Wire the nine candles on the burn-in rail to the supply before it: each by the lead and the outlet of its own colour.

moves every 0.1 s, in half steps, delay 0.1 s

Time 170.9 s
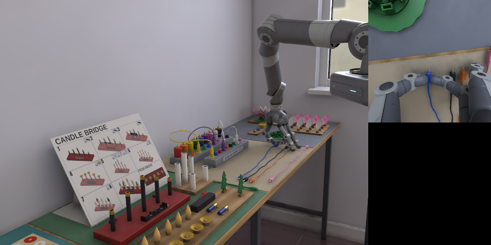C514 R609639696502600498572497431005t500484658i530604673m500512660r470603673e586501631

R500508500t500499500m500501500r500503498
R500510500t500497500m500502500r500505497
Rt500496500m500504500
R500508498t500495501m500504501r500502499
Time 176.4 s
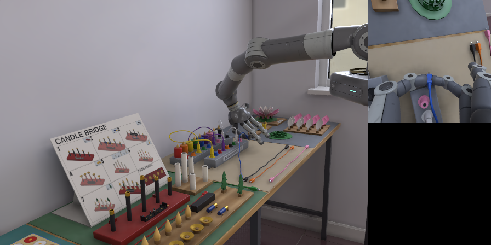C514 R575630703540591507558480421005t500484657i530599675m500513659r470598675e570520614

R502398502495572519500i500498501
R502398502497572520500
R502398500501572520500
R492406497503572519500
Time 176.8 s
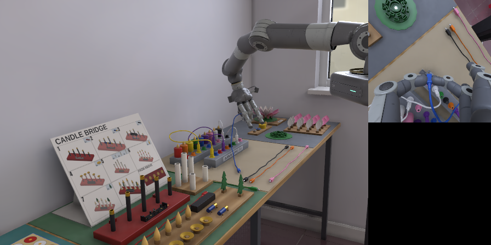C514 R574608703525596488513484402005t500484657i530596676m500513659r470596676e576503622

R481418493505570517500
R466436486508570515500
R451452477509570516500
R432472468512568514500
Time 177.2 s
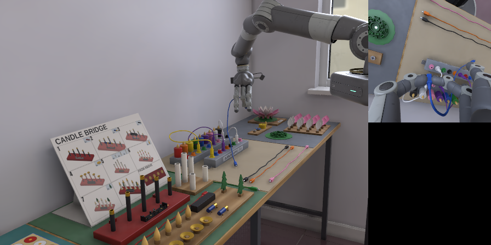C514 R570590701503599485461487409005t500484657i530595676m500513659r470595676e579486620

R419488462514568513500
R411496461515568509500
R409498460517568507500
R408500458519568505500
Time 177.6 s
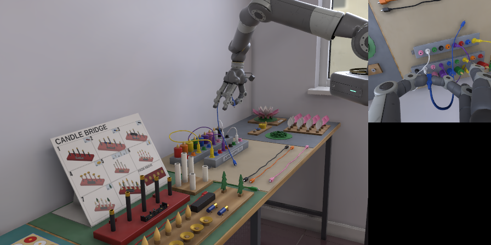C514 R552586694489599499421490440005t500484657i530595676m500513659r470595676e572477605

R410500458520568503500
R419504464518564499500
R430510470517558497500
R442534474513546498500
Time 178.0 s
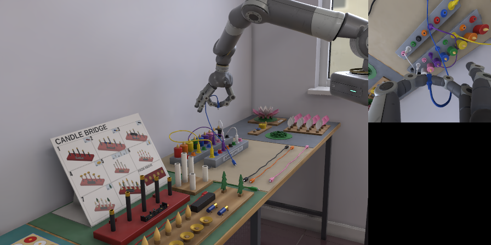C514 R533586686491598519401494486005t500484657i530595676m500513659r470595676e562480585

R455566480508530499500
R474592487504514499500
R489606496502504500500
R498602500
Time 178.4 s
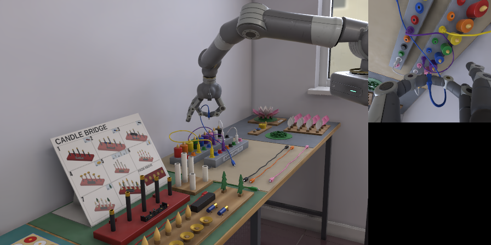C514 R523600681499596527401496511005t500484657i530595676m500513659r470595676e556495578

R502586500
R502564498
R500542500
R500522500
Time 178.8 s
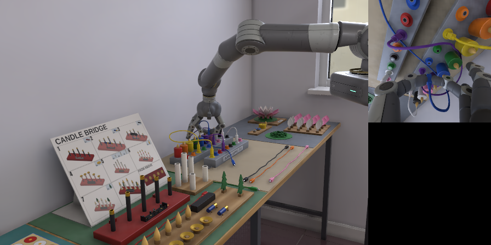C514 R523619681498596527401495511005t500484657i530595676m500513659r470595676e555507581

hold
hold
hold
hold
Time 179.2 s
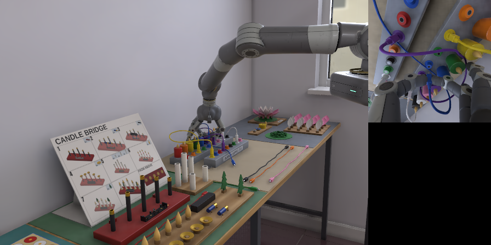C514 R523622681498596527401495511005t500484657i530595676m500513659r470595676e555509581

hold
Rt500520487i500509495r500509495
Ri500519489r500519489
Ri500519489r500519489
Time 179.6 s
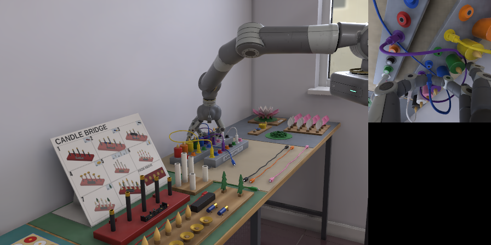C514 R523622681498596527401495511005t500484657i530596676m500513659r470597676e555508581

Ri500518488r500518488
Ri500515488r500516488
Ri500512490
hold
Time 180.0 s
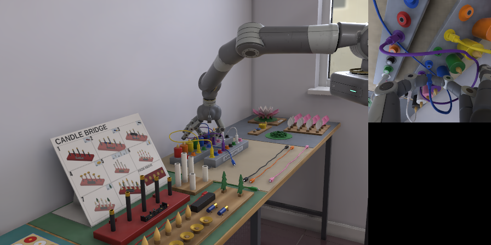C514 R523622681498596527401495511005t500484657i530619662m500513659r470619661e555508581

hold
hold
R500504498504502499500
R501508496510502500500
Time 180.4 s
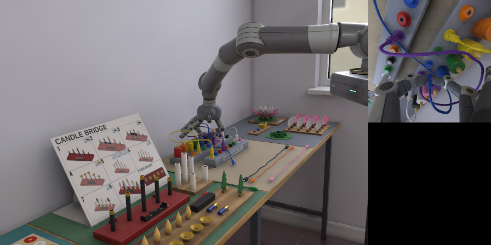C514 R523622681498596527401495511005t500484657i530626655m500513659r470626656e555508581

R499510494510500500500
R500510498
R500512500
R500512500
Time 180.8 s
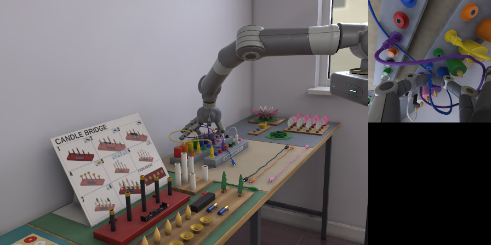C514 R523624681498595532401495511005t500484657i530626655m500513659r470626656e554511577

R500510500
R500508500
R500510500
R502510500
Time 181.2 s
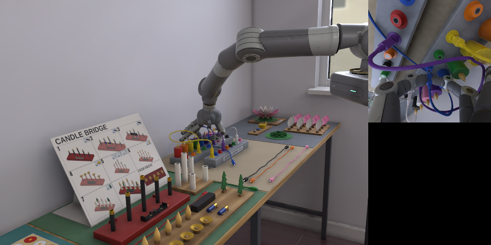C514 R523626681498595532401495511005t500484657i530626655m500513659r470626656e554513578

R502510498
R502514500
R502516500
R502518502
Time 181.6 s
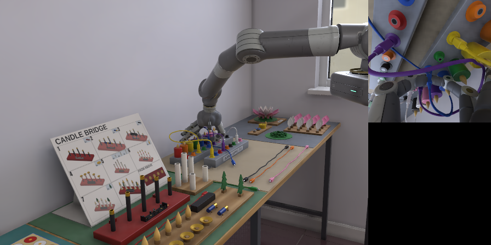C514 R523627681498594533401494511005t500484657i530626655m500513659r470626656e554514578

R502520502
R502524502
R502526502
R500526502
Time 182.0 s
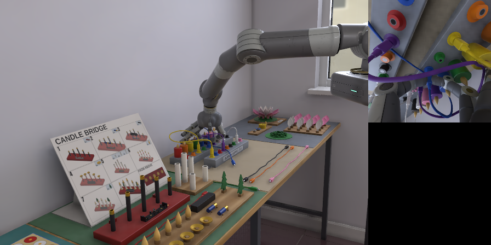C514 R523628681497594533401493510005t500484657i530626655m500513659r470626656e554514578

R498504502500500500500
R500502502499500496500
hold
hold
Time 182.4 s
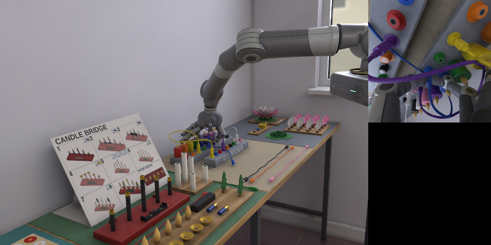C514 R523628681496594533401493510005t500484657i530626655m500513659r470626656e554513578

R500504502500502498500
hold
hold
R500506502499500496500
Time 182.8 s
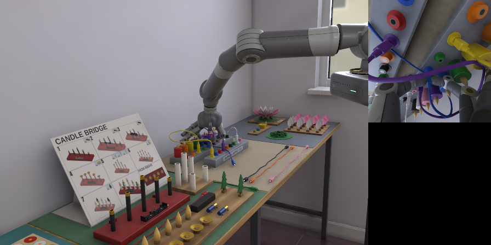C514 R523628681497594533401493510005t500484657i530626655m500513659r470626656e554513577

R502510502501496494500
R502514500505494497500
R500518500507494497500
R500520498505494497500
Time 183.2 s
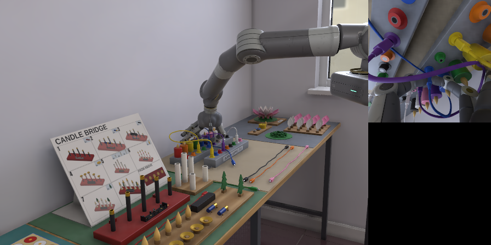C514 R523628681496594535401493508005t500484657i530626655m500513659r470626656e554514577

R502520498502494498500
R502522498498496498500
R502522500492498499500
R500522502487498496500
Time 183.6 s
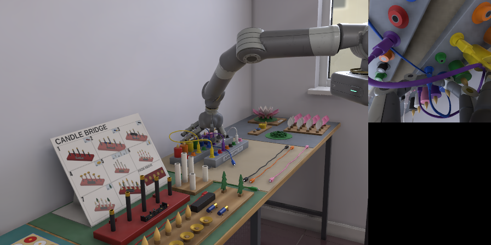C514 R523628681493593536401491505005t500484657i530626655m500513659r470626656e554513576

R500520502487500492500
R500520500494502489500
R498522498504504489500
R498524498508502491500
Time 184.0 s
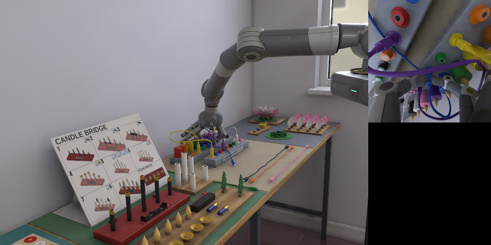C514 R523629681494595530400492505005t500484657i530626655m500512659r470626656e555512581

R500524498505500493500
hold
R500524498501498492500
hold
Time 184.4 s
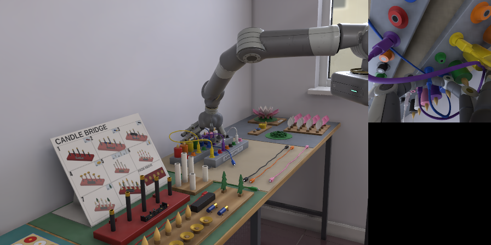C514 R523629681494594534401491506005t500484657i530626655m500513659r470626656e555513578

hold
R500514500t500513493i500498502m500477486r500499501
R500506502t500494501m500507501
R502504502t500493501m500509501
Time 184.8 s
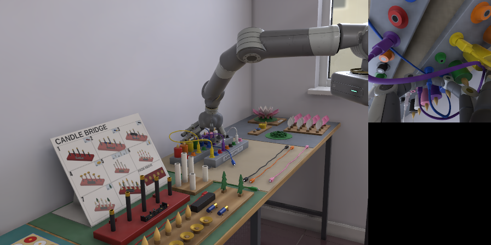C514 R523629681494594534401491506005t500484657i530626655m500513659r470626656e554513578

Rt500493500m500510501
R498500500t500496500m500510502
R496496499t500499500m500509503
R496494501t500502500m500509503
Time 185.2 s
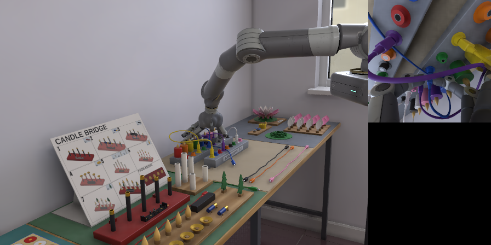C514 R523629681496594534400493506015t500478658i530626656m500516658r470625657e554513578

R496492501t500502500
Rm500508503
hold
Rm500505502
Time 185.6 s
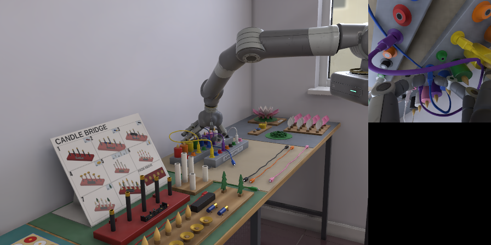C514 R523627681496594534400494505018t500479658i530625657m500520660r470625657e554513577

Rm500504502
Rt500504500m500499501
Rm500496500
Rt500504500m500495500
Rt500503500m500495499
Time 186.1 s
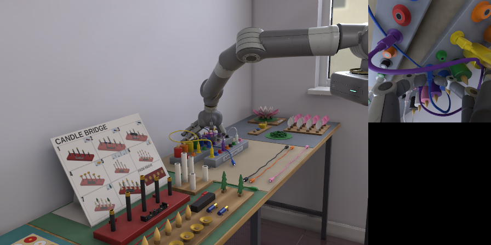C514 R523627681496594534400494505013t500482658i530625657m500518660r470625657e554513577

Rt500499500m500495500
Rt500498500m500498500
Rt500506497i500497503m500488494r500497503
Rt500515492i500493506m500477485r500493506
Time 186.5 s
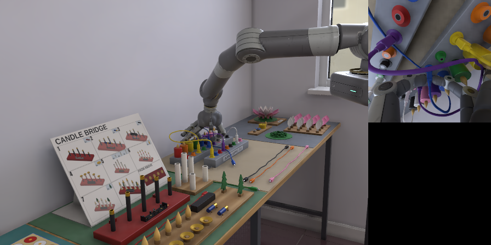C514 R523627681497594534400495505010t500482658i530625657m500515661r470625657e554513577

Rt500521487i500493506m500470477r500493506
Rt500518488i500492506m500472480r500492506
Rt500518488i500492506r500492506
Rt500519488i500492506m500470479r500492506
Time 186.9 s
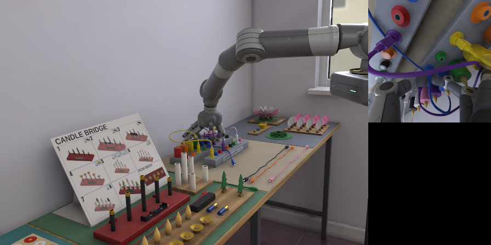C514 R523628681496594534400494505005t500484657i530619661m500513659r470617664e554513577

Ri500492506r500492505
Rr500492505
Rt500520487i500492506m500469478r500492505
Rr500492505
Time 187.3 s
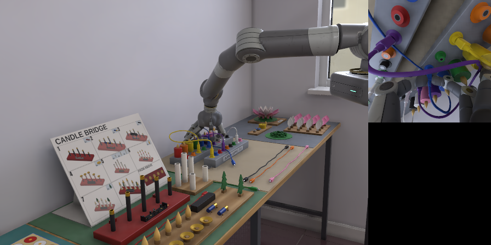C514 R523627681496594534400494506005t500484657i530617663m500513660r470607670e554513577

Ri500503497r500503498
Ri500513488r500517488
Ri500516485
Ri500512489r500517487
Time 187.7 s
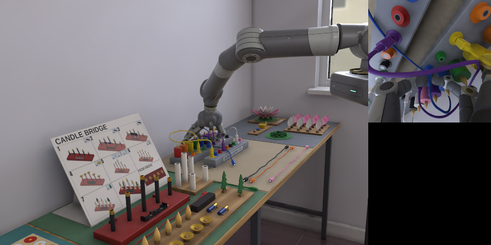C514 R523627681496594534400494505005t500485657i530623658m500513660r470613666e554513577

Ri500503497r500510492
Ri500496504
Ri500495506
hold
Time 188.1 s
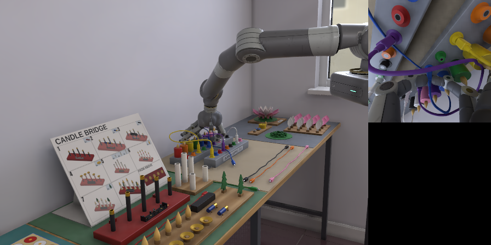C514 R523627681496594534400494505005t500485657i530629653m500513660r470625657e554513577

hold
hold
R502506500
R502510500
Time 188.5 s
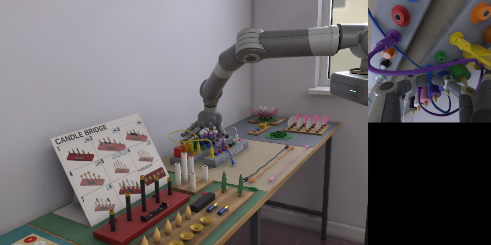C514 R523627681496594534400494505005t500485657i530626656m500513660r470625657e554513577

R502516500
R502520500
hold
R502516500498502498500
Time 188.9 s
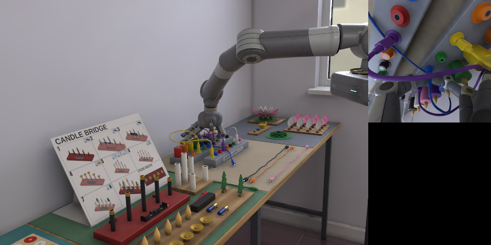C514 R523628681496594535400494505005t500485657i530626656m500513660r470625657e554513577

hold
hold
R500510502t500501499i500502498m500488493r500501499
R500506502t500491501m500509500
R502504502t500490501m500511500
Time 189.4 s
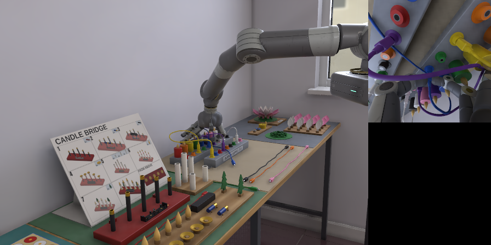C514 R523628681496594534400494505006t500483657i530626656m500512659r470624657e554513577

Rt500491501m500513501r500501499
Rt500497500m500512502
Rt500501500
R494502501i500499500m500510503
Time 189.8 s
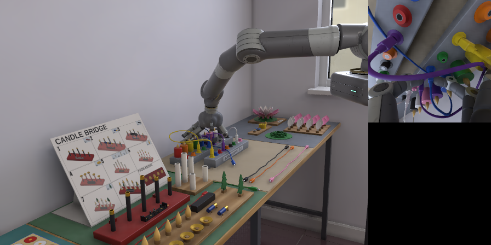C514 R524628681497594534400494505020t500475658i530628654m500518658r470624658e554513578

R494498501t500502500m500510504
R494484499i500499501
R495466495i500498501m500508504
R496440489497500493500i500502498
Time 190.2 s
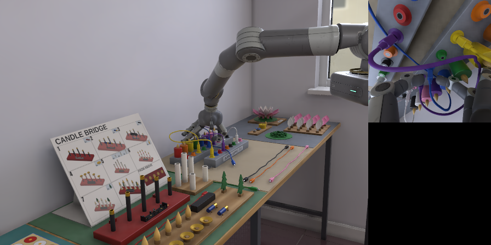C514 R523626681497594534400494506026t500477658i530623658m500526661r470623658e554512577

R498420486494500487500m500495499
R500422490488500474500i500503497m500493498e506466515
R499430496482502462500i500504496e510490546
R500432500481504458500i500504496m500496499e513510565
